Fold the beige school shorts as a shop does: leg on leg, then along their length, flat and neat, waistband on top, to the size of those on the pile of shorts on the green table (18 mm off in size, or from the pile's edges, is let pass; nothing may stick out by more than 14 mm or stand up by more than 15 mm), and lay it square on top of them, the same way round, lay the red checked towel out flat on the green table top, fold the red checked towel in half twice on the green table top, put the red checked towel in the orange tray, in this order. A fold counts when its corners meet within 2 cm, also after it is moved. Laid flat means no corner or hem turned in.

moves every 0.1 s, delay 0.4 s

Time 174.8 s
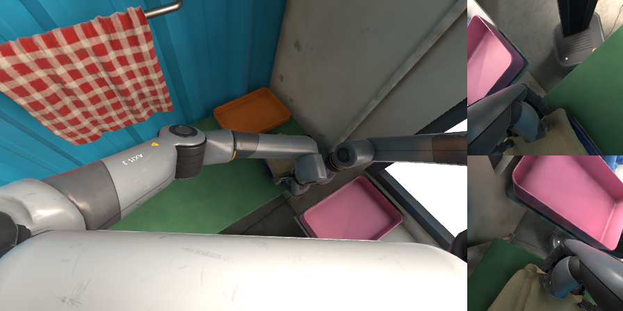C562 R577674332466569564512570430000t516541621i524557624m506559624r487555622e618553278 L549675320479570569459430558002t517460621i524442624m506441624r487444622e475586298 E502562

hold
hold
Ri499482493m500490496
Li499518493m500510496r500503499
Rt505525488r500497499
Ri499482492m500490496
Rt505526488 Lt504473487r500503500
hold
Rm500489495
Ri498481492r500497500 Li499518492r500503499
Rt505526487 Lm500510496
hold
Rt505527487
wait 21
R499495502 L499494502
R498489504 L498488503
R498485505 L497485504500499500500
R498484506m500489495 L497483505
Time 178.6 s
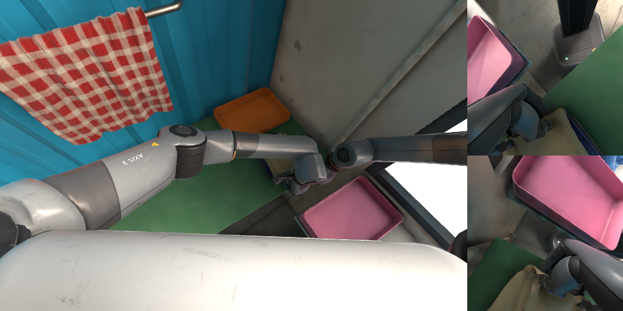C562 R577674332466569564512570430000t516541622i524556625m506558625r487553622e618553278 L549675320479570569459430558002t517460622i524443624m506442625r487446622e475586298 E502562

R497483507 L497483506
R497483508r500497499 L497483507
R497483509500499499500 L496483508
R496483510499499499500 L495483509499499500500
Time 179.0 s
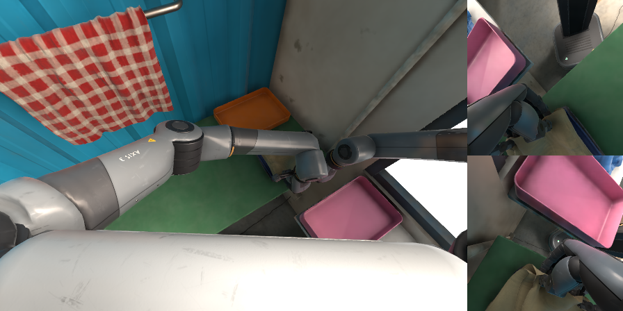C562 R576670333466569564512570430000t516541622i524556625m506558625r487553622e619551278 L548670321478570568458430558002t517460622i524443624m506442625r487446622e473584300 E502562

R495482511498499499500 L494482511498499499500
R494482513497499499500 L494482512497499499500
R494482515496500499500e494491509 L494482513497499499500
R494483515495500498500 L493482513496500498500
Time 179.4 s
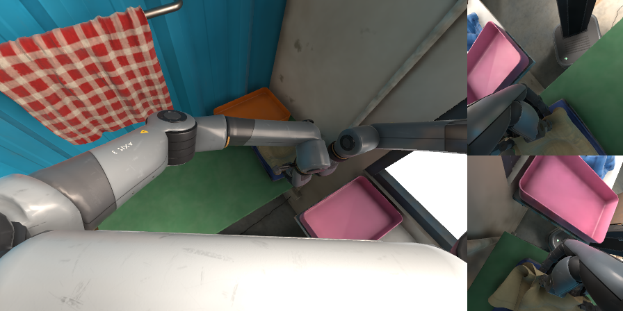C562 R575663336466570563513570430000t515541622i524556625m506558625r487552622e619547278 L547663324478570568458430558002t517460622i524443624m506442625r487446622e470581304 E502562

R493482516495499497500 L492483515495500498500
R493482517495499497500 L492483516495499498500
R493482517495500498500 L493482516495499498500
R493483516495500498500 L492482516495499498500
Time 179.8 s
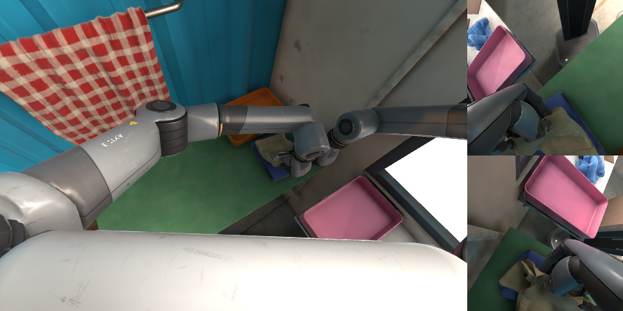C562 R572655341467573560515567427000t515541622i524556625m506558625r487552622e618544280 L545656329478573565457433560002t516460622i524443624m506442625r487445622e466578307 E502562

R493482517495499498500 L492483515495499498500
R493482516496499498500 L492483515496499498500
R493483516496500498500 L492483515496500498500
R493483516496500497500 L492483516496500498500
